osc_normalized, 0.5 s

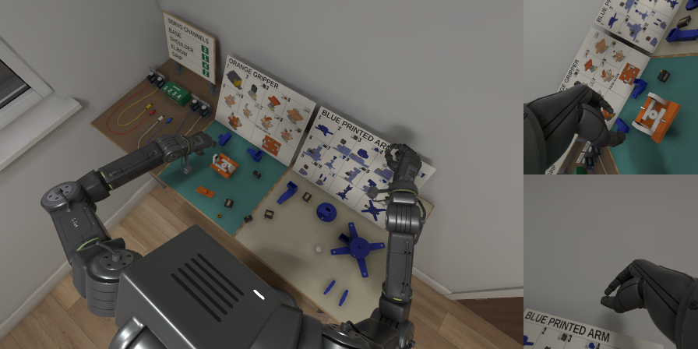R 585 -278 392, 76 37 -54, 65 -37 67, 0, tips 13 31 104, 13 47 105, 5 37 62, -8 33 55, -18 33 50. L 554 295 171, 23 9 -97, -78 61 -13, 23, tips 13 -15 104, 13 -63 105, 5 -37 61, -8 -34 55, -17 -33 50. Base. Camera 119 -85 1049, 40 16 -90, 30 -95 -4

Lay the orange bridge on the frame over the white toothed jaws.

[0.000, 0.000, 0.000, 0.000, 0.000, 0.000, 1.00, 0.000, 0.000, 0.000, 0.000, 0.000, 0.000, 0.000, 0.000, 0.000, 0.000, 0.000, 0.000, 0.000, 0.000, 0.000, -0.340, 0.022, -0.047, 0.044, 0.259, -0.828, 0.41, 0.000, 0.014, 0.000, 0.000, -0.025, 0.000, 0.000, 0.000, 0.000, 0.000, 0.006, 0.005, 0.000, 0.000, 0.000, 0.000, 0.000, 0.000]
